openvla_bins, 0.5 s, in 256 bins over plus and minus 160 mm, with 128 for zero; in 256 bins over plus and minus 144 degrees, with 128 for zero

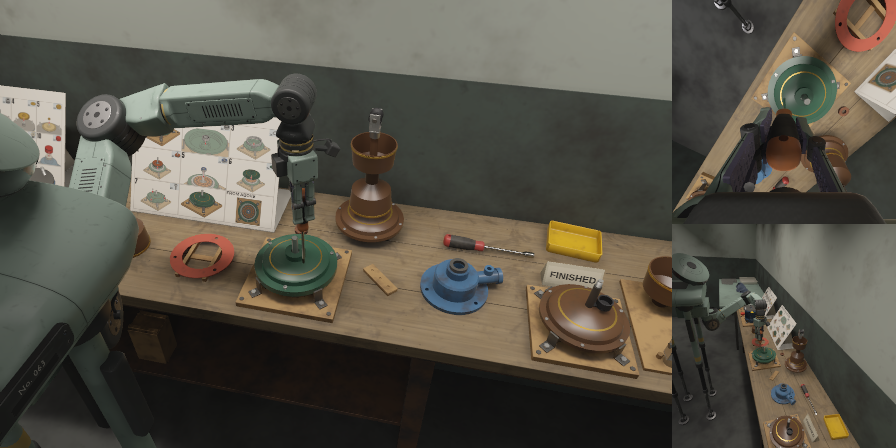R -74 -32 1072, -1 76 65, -40 -60 69, 30. Base. Camera 934, 1 -76 -65

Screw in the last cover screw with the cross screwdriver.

111 141 113 129 86 93 46 128 128 128
